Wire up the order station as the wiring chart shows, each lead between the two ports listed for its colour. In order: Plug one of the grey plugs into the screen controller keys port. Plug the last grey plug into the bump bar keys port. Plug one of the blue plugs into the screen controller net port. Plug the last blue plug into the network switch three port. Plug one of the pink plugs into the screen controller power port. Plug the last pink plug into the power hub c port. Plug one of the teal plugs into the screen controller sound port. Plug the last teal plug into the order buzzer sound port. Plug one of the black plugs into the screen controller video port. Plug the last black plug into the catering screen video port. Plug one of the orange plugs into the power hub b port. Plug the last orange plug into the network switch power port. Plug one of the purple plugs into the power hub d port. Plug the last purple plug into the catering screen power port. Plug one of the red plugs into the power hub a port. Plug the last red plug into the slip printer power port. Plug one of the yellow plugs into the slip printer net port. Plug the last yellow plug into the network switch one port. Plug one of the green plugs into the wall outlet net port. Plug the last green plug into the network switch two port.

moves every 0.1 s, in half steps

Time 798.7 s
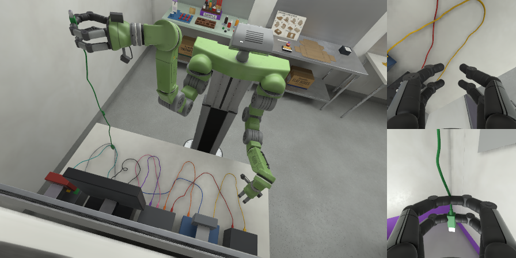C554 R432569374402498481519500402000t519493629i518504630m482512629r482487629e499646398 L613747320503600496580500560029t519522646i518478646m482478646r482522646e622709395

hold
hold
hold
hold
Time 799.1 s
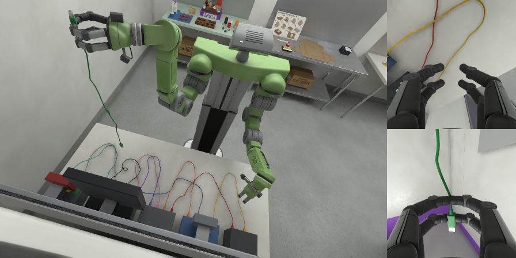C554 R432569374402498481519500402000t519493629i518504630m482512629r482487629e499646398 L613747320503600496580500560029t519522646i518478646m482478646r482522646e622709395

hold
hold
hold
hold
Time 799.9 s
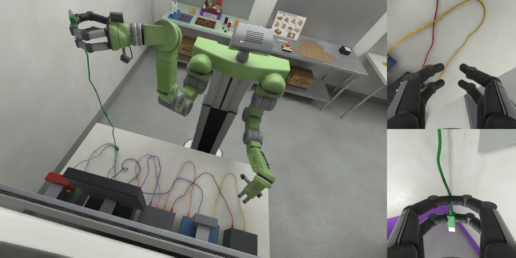C554 R432569374402498481519500402000t519493629i518504630m482512628r482487629e499646398 L613747320503600496580500560029t519522646i518478646m482478646r482522646e622709395

hold
hold
hold
hold
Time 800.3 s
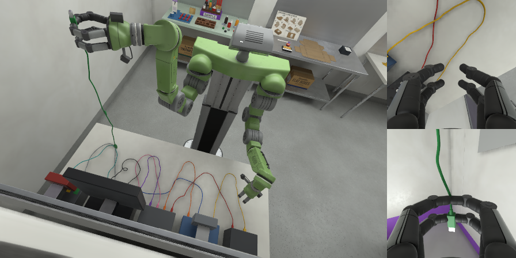C554 R432569374402498481519500402000t519493629i518504630m482512628r482487629e499646398 L613747320503600496580500560029t519522646i518478646m482478646r482522646e622709395

hold
hold
hold
hold
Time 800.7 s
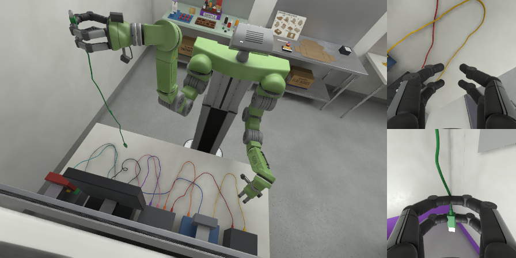C554 R432569374402498481519500402000t519493629i518504630m482512628r482487629e499646398 L613747320503600496580500560029t519522646i518478646m482478646r482522646e622709395

hold
hold
hold
hold
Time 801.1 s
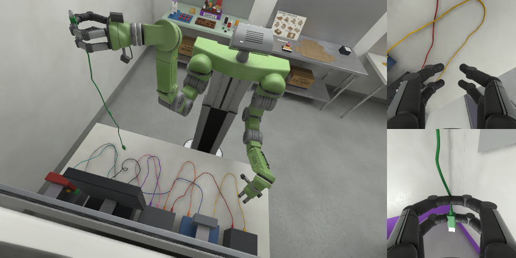C554 R432569374402498481519500402000t519493629i518504630m482512628r482487629e499646398 L613747320503600496580500560029t519522646i518478646m482478646r482522646e622709395

hold
hold
hold
hold
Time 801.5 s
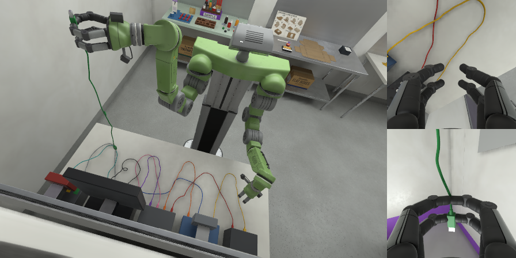C554 R432569374402498481519500402000t519493629i518504630m482512628r482487629e499646398 L613747320503600496580500560029t519522646i518478646m482478646r482522646e622709395

hold
hold
hold
hold
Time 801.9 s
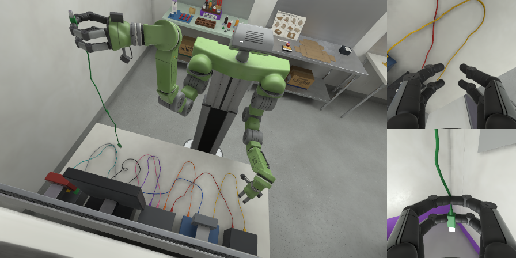C554 R432569374402498481519500402000t519493629i518504630m482512628r482487629e499646398 L613747320503600496580500560029t519522646i518478646m482478646r482522646e622709395

hold
hold
hold
hold
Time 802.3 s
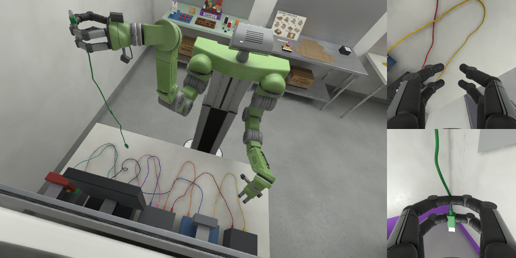C554 R432569374402498481519500402000t519493629i518504630m482512628r482487629e499646398 L613747320503600496580500560029t519522646i518478646m482478646r482522646e622709395

hold
hold
hold
hold
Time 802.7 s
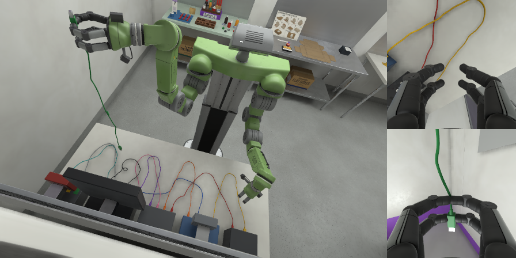C554 R432569374402498481519500402000t519493629i518504630m482512628r482487629e499646398 L613747320503600496580500560029t519522646i518478646m482478646r482522646e622709395

hold
hold
hold
hold
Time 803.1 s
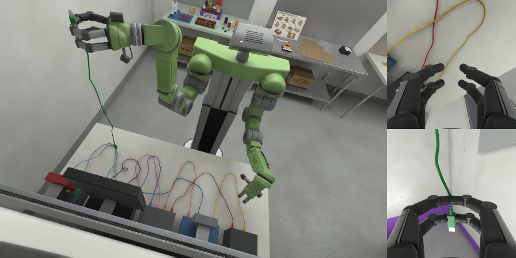C554 R432569374402498481519500402000t519493629i518504630m482512628r482487629e499646398 L613747320503600496580500560029t519522646i518478646m482478646r482522646e622709395

hold
hold
hold
hold
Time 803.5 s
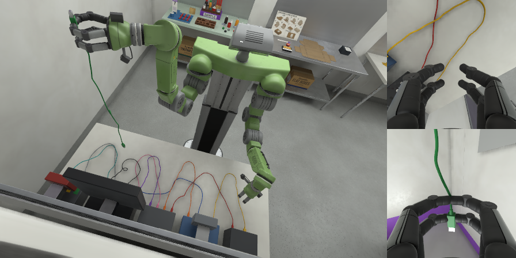C554 R432569374402498481519500402000t519493629i518504630m482512628r482487629e499646398 L613747320503600496580500560029t519522646i518478646m482478646r482522646e622709395

hold
hold
hold
hold
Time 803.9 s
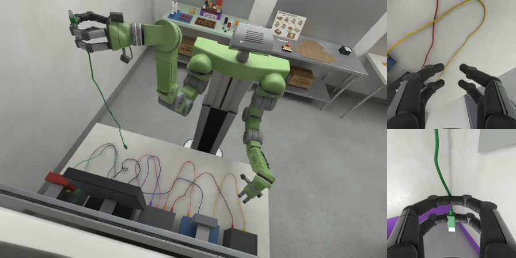C554 R432569374402498481519500402000t519493629i518504630m482511628r482487629e499646398 L613747320503600496580500560029t519522646i518478646m482478646r482522646e622709395

hold
hold
hold
hold
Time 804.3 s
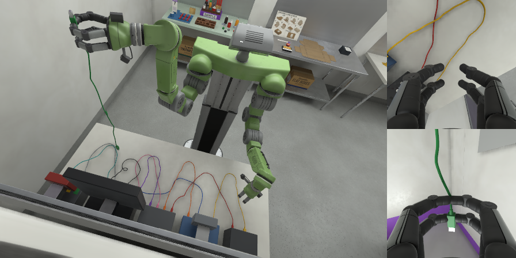C554 R432569374402498481519500402000t519493629i518504630m482512628r482487629e499646398 L613747320503600496580500560029t519522646i518478646m482478646r482522646e622709395

hold
hold
hold
hold
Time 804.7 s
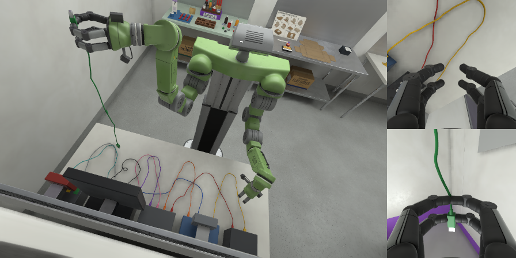C554 R432569374402498481519500402000t519493629i518504630m482512628r482487629e499646398 L613747320503600496580500560029t519522646i518478646m482478646r482522646e622709395

hold
hold
hold
hold
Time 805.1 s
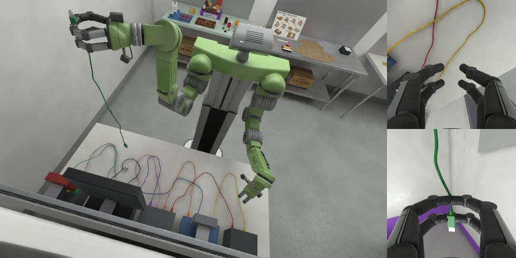C554 R432569374402498481519500402000t519493629i518504630m482511628r482487629e499646398 L613747320503600496580500560029t519522646i518478646m482478646r482522646e622709395

hold
hold
hold
hold
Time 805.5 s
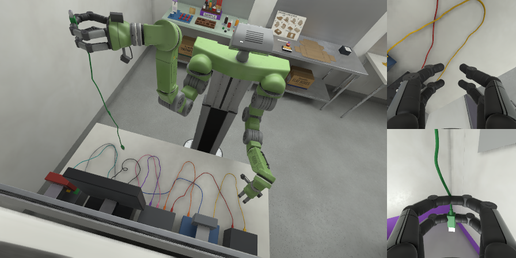C554 R432569374402498481519500402000t519493629i518504630m482511628r482487629e499646398 L613747320503600496580500560029t519522646i518478646m482478646r482522646e622709395

hold
hold
hold
hold
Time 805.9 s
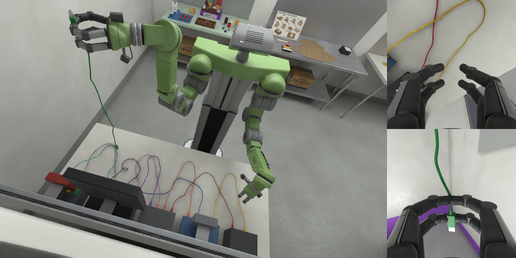C554 R432569374402498481519500402000t519493629i518504630m482511628r482487629e499646398 L613747320503600496580500560029t519522646i518478646m482478646r482522646e622709395

hold
hold
hold
hold
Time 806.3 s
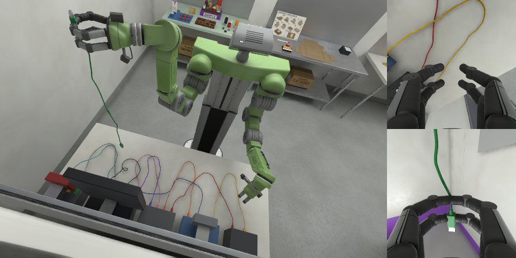C554 R432569374402498481519500402000t519493629i518504630m482511628r482487629e499646398 L613747320503600496580500560029t519522646i518478646m482478646r482522646e622709395

hold
hold
hold
hold
